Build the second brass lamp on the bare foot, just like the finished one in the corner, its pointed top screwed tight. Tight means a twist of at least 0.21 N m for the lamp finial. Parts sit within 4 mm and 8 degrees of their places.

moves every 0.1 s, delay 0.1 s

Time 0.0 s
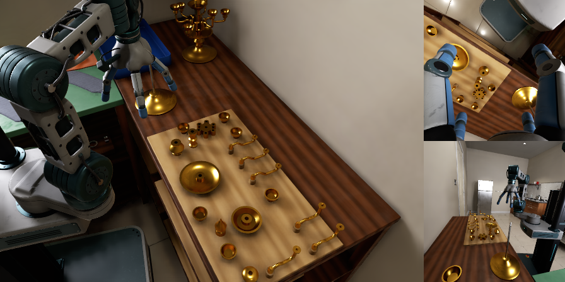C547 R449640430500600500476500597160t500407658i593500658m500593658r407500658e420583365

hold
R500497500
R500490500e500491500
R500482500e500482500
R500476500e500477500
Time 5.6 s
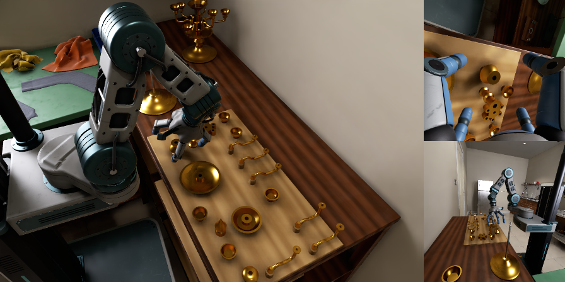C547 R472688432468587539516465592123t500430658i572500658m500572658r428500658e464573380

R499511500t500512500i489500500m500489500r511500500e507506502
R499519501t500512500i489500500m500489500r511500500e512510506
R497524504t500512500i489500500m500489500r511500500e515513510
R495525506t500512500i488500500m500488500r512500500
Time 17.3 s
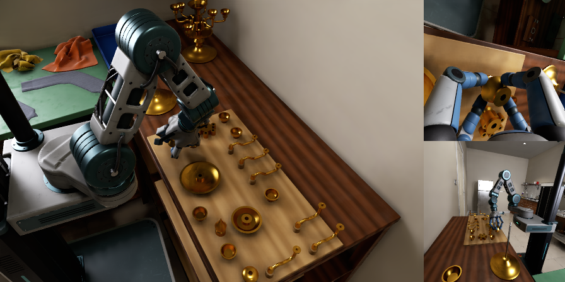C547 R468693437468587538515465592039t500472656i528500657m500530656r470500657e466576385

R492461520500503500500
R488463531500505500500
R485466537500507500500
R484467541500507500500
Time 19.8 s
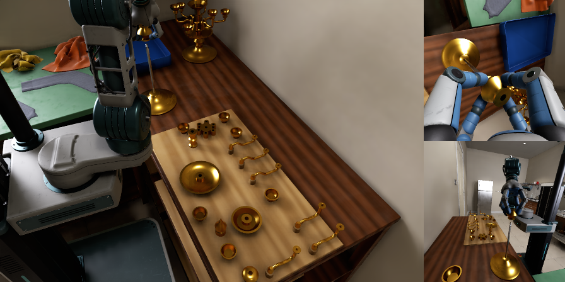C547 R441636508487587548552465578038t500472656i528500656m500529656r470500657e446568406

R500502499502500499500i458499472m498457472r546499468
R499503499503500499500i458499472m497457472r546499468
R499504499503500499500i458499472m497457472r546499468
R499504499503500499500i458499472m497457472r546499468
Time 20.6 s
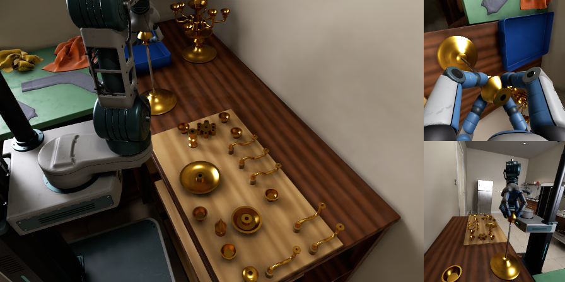C547 R441640508488584553552459575038t500472656i528500656m500529656r470500657e446568403

R500504499i458499472m497457472
R500504499i458499472m497457472r546499467
R500504499i458499472m497457472r546499467
R500504499i458499472m497457472r546499467
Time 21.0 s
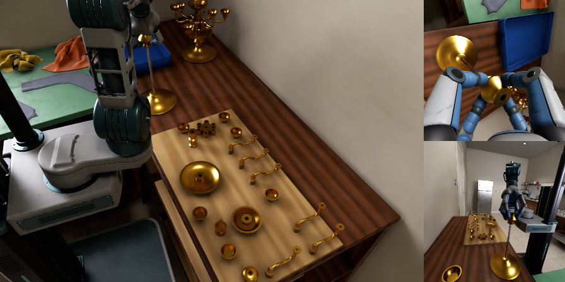C547 R441642508488584553552459575038t500472656i528500656m500529656r470500657e446568404

R499504500i458499472m497457472r546499467
R499503500i459499472m497457472r546499467
R500503499t499527486i459499472m497457472r546499467
R500504499i459499472m497457472r547499467
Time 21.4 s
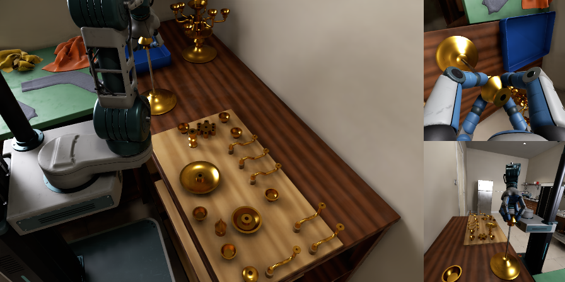C547 R441645508488584553552459575038t500472656i528500656m500529656r470500657e446568405

R500504499i459499472m497457472r547499467
R499503499i459499472m497458472r546499467
Ri459499472m497458472r546499467
Ri459499473m497458472r546499467
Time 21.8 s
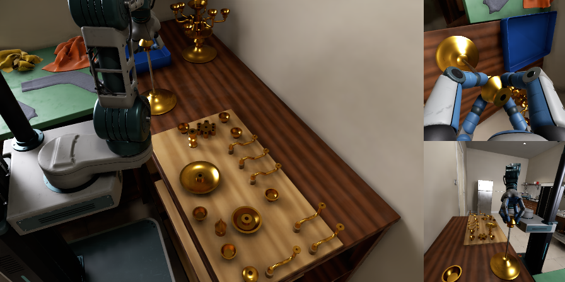C547 R441646508489584553552459575038t500472656i528500656m500529656r470500657e446568405

Ri459499473m497458472r547499467
Ri459499473m497458472r546499467
R500500499i459499473m497458472r546499467
R500505499t499527486i459499473m497458472r546499467
R500512499t499527486i459499472m496458472r547499466
R500520499t499527486i459499473m496458472r547499466
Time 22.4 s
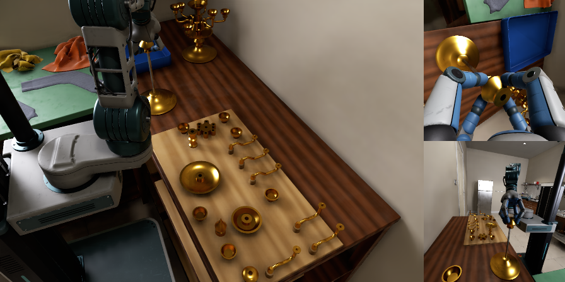C547 R441649508488584554551459575038t500472656i528500656m500529656r470500657e446568406

R500526499t499527486i459499473m496458472r546499467e503504510
R499532499t499527486i459499473m496458472r546499467e503506512
R500536499501500500500t499527486i459499473m496458472r547499466e502507516
R500540499t499527486i459499473m496458472r547499466e502508519
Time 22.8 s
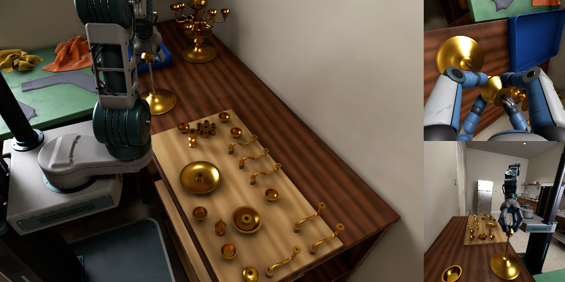C547 R441663508489584554551459575038t500472656i528500656m500529656r470500657e447571412

R500541499t499527486i459499473m496458472r547499466
R500541499t499527486i459499473m496458472r546499467
R500541499t499527486i459499473m496458472r546499467
R500537499t499527486i459499473m496458472r547499466
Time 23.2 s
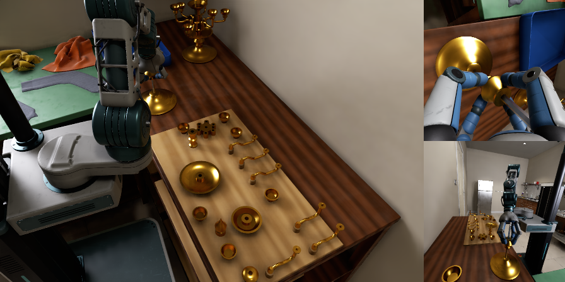C547 R441683508488584554551459575038t500472656i528500656m500529656r470500657e448575422

R500531499t499527486i459499473m496458472r547499466
R500524499t499527486i459499473m496458472r547499466
R500518499t499527486i459499473m496458472r546499466
R500512499t499527486i459499473m496458472r546499466
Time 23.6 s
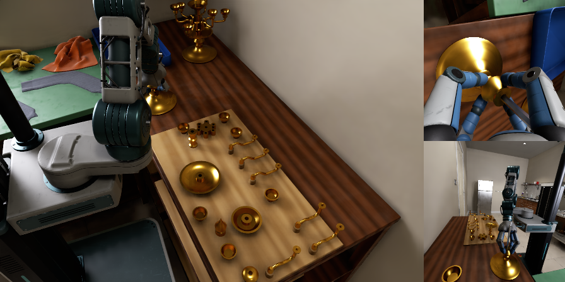C547 R441692508488583554551459575038t500472656i528500656m500529656r470500657e448580430

R500506499t499527486i459499473m496458472r546499466
R500502499t499527486i460499473m496458472r547499466
Rt499527486i460499473m496458472r547499466
Rt499527486i460499473m496458472r546499466
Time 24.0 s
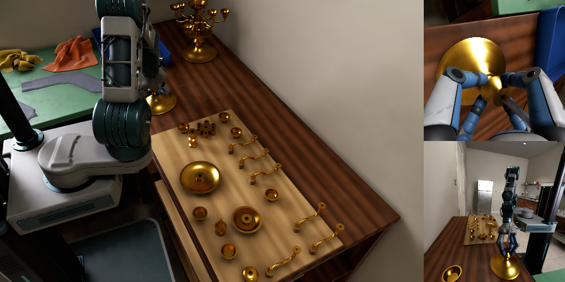C547 R441694508489583554551458575038t500472656i528500656m500529656r470500657e448581431

Rt499527486i460499473m496458472r546499466
Rt499527486i460499473m496458472r546499466
R500500500t500514494i478499489m497477489r527499487
Rt500499500i499500500m500499500r500500501
Rt500498500i502500500m500502500r498500500
Rt500496500i504500500m500504500r496500500
R500501500t500490500i512500500m500511500r490500499
Rt500487501i513500500m500513500r488500499
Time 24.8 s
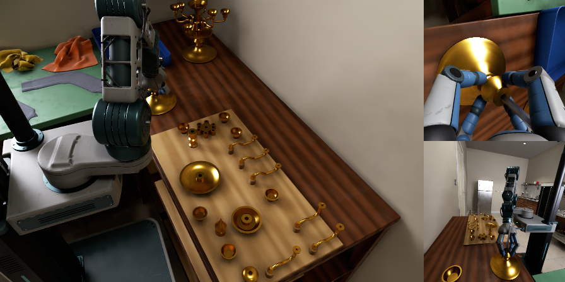C547 R441694508489583554551458575049t500466656i533500657m500534657r465500658e448581432

Rt500491501i509500500m500509501r492500500
Ri504500500m500503501
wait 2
R500496497
R501491494
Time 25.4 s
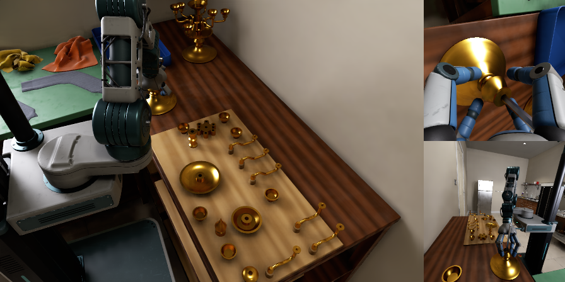C547 R441694508488583554551459575066t500457657i542500657m500542658r457500657e448580431

R502484490
R503478485
R505470479
R507466472499501500500
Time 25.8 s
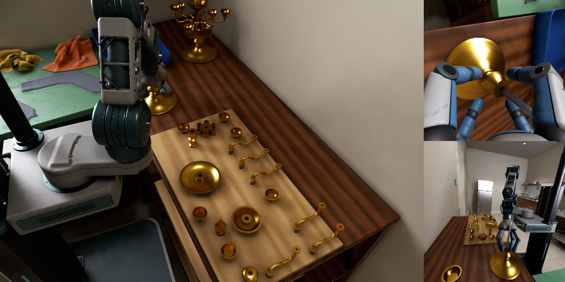C547 R442687503489583554551458575066t500457657i542500657m500542658r457500657e448575420

R513476463496505503500
R518489456493510505500
R522499453490515507500
R522504452489518508500
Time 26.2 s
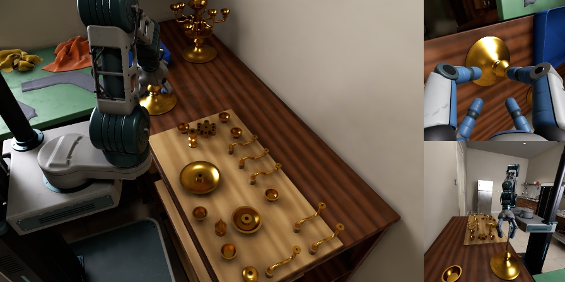C547 R449678484490587548564468570066t500457657i542500657m500542658r457500657e449570403

R523507452488519508500
R523508452488520508500e501499473
R523509453488520507500e501502475
R523509452489520506500e501503478
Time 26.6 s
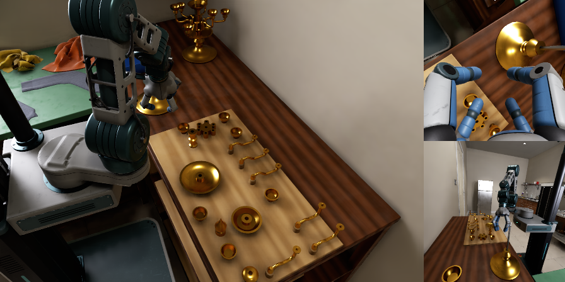C547 R458681466492592538582484555066t500457657i542500657m500542658r457500657e449570391

R523510453489521505500e500501481
R523509453489521504500e500501484
R522509453489521503500e500501486
R523509453489521503500e500500485
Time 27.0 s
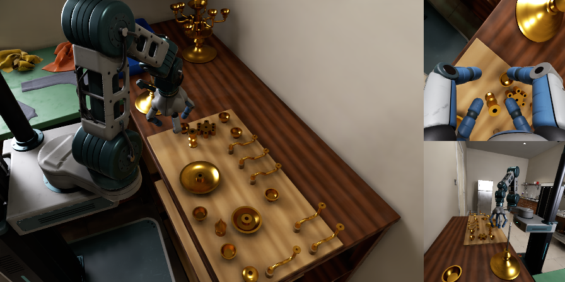C547 R467685445495597525596498529066t500457657i542500657m500542658r457500657e449570383

R522510453489521502500e501503487
R522510453490521501500
R522511455490520500500
R522512457490520500500
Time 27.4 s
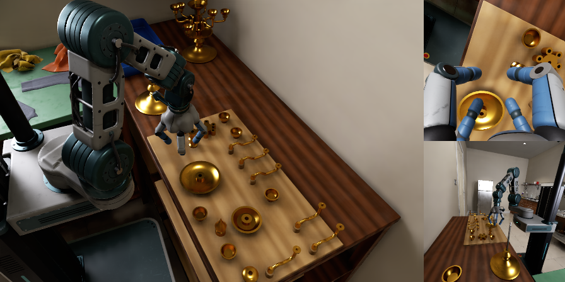C547 R478690422498599510600502495066t500457657i542500657m500542658r457500657e450571379

R518513463491518500500
R514513470493514499500
R509513480496508499500
R506511489498504499500
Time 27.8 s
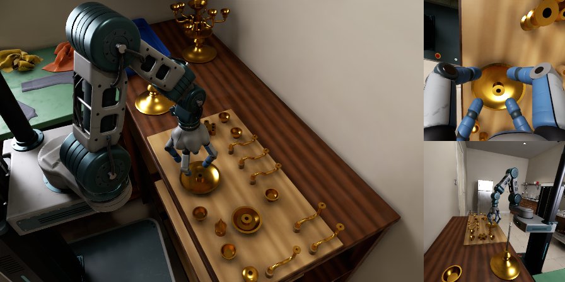C547 R484695410499600501597501475066t500457657i542500657m500542658r457500657e454572379

R502507495
hold
R500500500
hold
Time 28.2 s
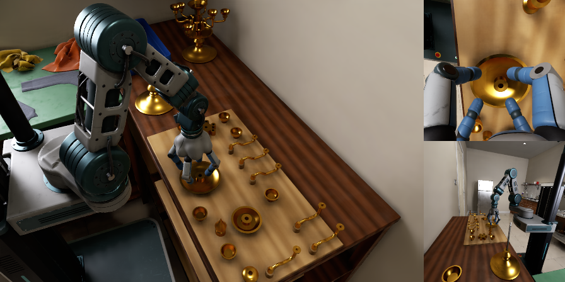C547 R485697408500600500596500473066t500457657i542500657m500542658r457500657e455573380

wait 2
Ri501500501m500501500
Rt500493503i513500503m500508502r488500503
Rt500476505i539500503m500524504r462500502
Rt500460502i559500494m500540502r441500494
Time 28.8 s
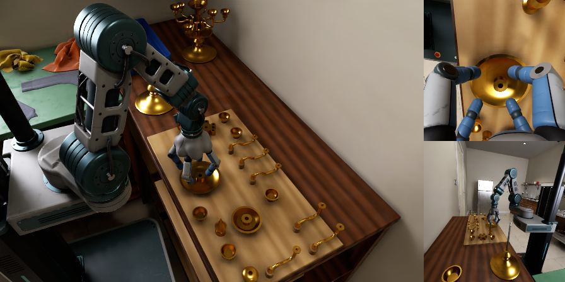C547 R485697408500600500596500473082t500449660i555500660m500550660r445500660e455573380

Rt500460498i566500481m500543498r434500481
Rt500472496i541500484r458500484
Rt500487497i521500488m500516496r478500487
Ri512500490r487500490
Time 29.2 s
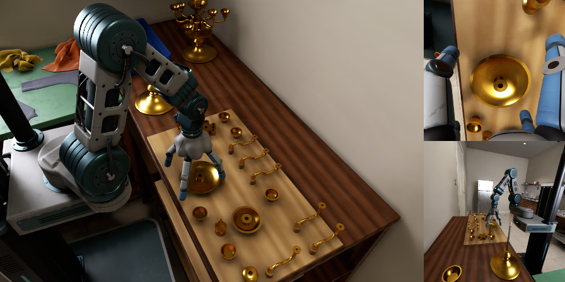C547 R485697408500600500596500473160t500408658i615500646m500591658r385500645e455573380

Rt500499499i509500492
Rt500503499m500502498
Rt500514503m500491503
Rt500536507m500484505
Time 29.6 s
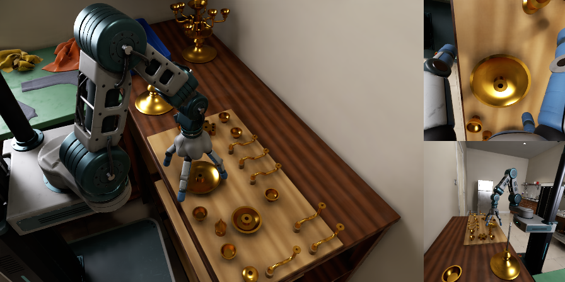C547 R485697408500600500596500473160t500412658i623500638m500592657r376500638e455573380

Rt500536505m500483505
Rt500536501m500487503
Rt500534496m500491501
Rt500529495m500493500
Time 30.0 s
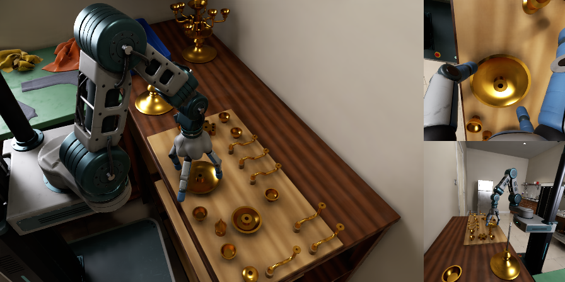C547 R485697408500600500596500473098t500458662i624500638m500575662r376500638e455573380

Rt500524495m500494500
Rt500514497m500494500
Rm500493500
Rm500494499
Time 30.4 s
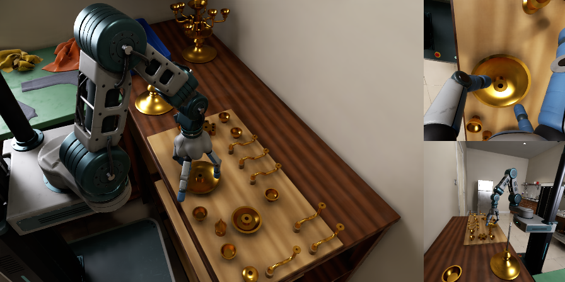C547 R485697408500600500596500473067t500482658i624500638m500567662r376500638e455573380

Rm500494499
Rm500495499
Rm500494499
R500503501m500494498
R500508501m500494498
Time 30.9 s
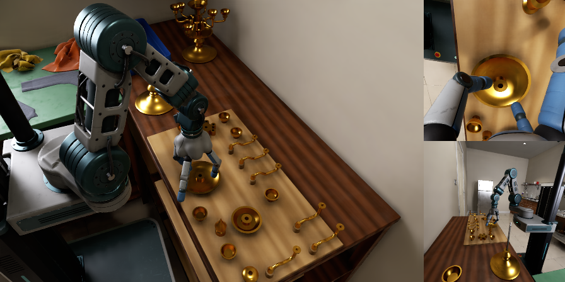C547 R485698408500600500596500473056t500482658i624500638m500557660r376500638e455573380

R500513501m500494498
R501517500m500494498
R500516500m500495498
R500511500
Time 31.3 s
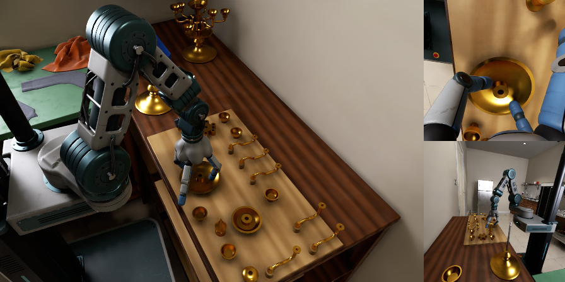C547 R485704408500600500596500473050t500482658i624500638m500551658r376500638e460576385

R500506500
Rm500499500
hold
hold
hold
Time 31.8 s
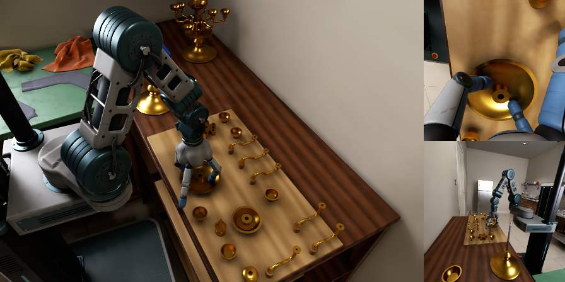C547 R485706408500600500596500473048t500482658i624500638m500549658r376500638e461576386

Rt500505500m500495500
hold
Rt500505500m500495500
Rt500505500m500495500
Rt500505500m500495500
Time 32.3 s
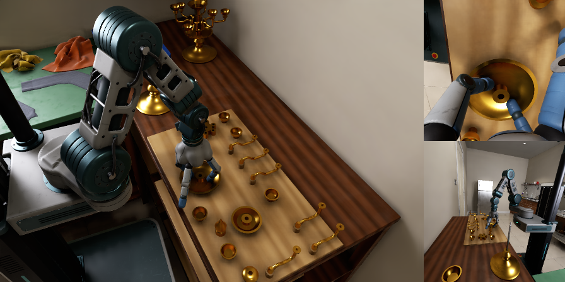C547 R485706408500600500596500473038t500487658i624500638m500545658r376500638e461576386

Rt500505500m500495500
Rt500505500m500495500
Rt500503500m500495500
Rm500495500
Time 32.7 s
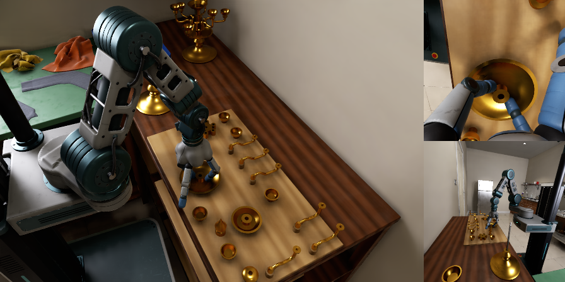C547 R485706408500600500596500473026t500494658i624500638m500539658r376500638e461576386

Rm500495500
Rt500501499m500499499
Rt500507496i498500502m500490497r502500501
Rt500513492i496500504m500481492r505500504
Rt500516490i493500506m500475490r507500506
Ri493500505r507500505
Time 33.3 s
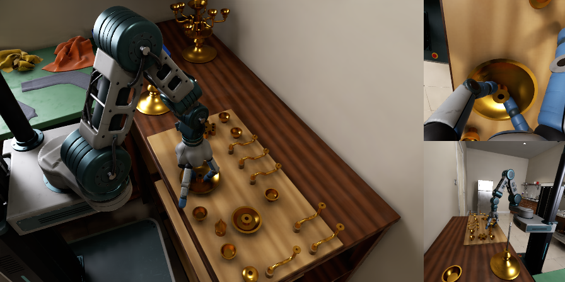C547 R485706408500600500596500473020t500496657i622500640m500535657r379500640e461577386

Ri493500505r507500505
Ri493500505r507500505
Ri493500505r507500505
Ri493500505r507500505
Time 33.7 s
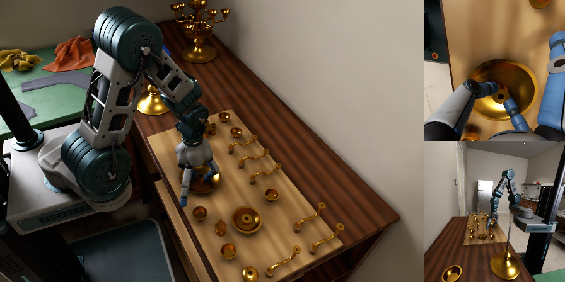C547 R485706408500600500596500473019t500496656i613500646m500534657r387500647e461577386

Ri493500505r507500505
Ri493500504r507500504
Ri492500504r508500504
Ri493500504r507500504
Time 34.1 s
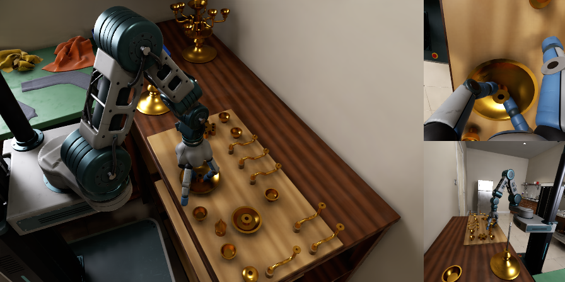C547 R485706408500600500596500473019t500496656i605500652m500534657r395500652e461577386

Ri494500503r506500503
R500498500
hold
hold
